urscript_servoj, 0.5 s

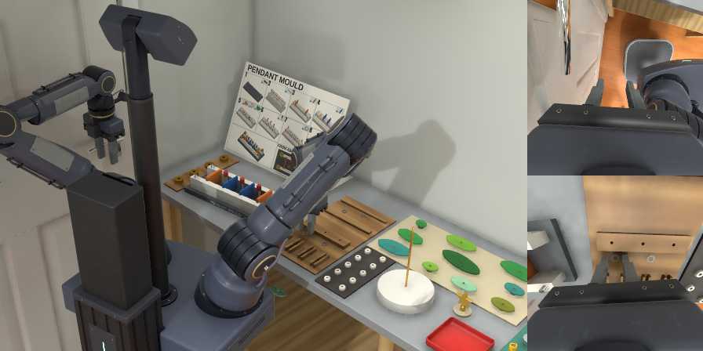R joints 14 39 32 110 -52 54 57, 425 -141 22, 0 0 -100, -9 -100 0, 26. L joints -21 -37 -21 125 -32 91 -1, 182 341 214, 0 0 -100, -9 -100 0, 40. Torso joints 476. Camera -1077 -991 1236, 71 47 -52, 55 -84 0
servoj([0.2377, 0.6847, 0.5611, 1.9279, -0.9041, 0.9371, 0.9917]) # right
rq_move(195) # right
servoj([-0.3659, -0.6460, -0.3602, 2.1869, -0.5637, 1.5932, -0.0165]) # left
rq_move(163) # left
set_torso([0.476])

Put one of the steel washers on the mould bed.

servoj([0.2339, 0.7051, 0.5419, 1.9327, -0.9252, 0.9150, 1.0055]) # right
rq_move(255) # right
rq_move(161) # left
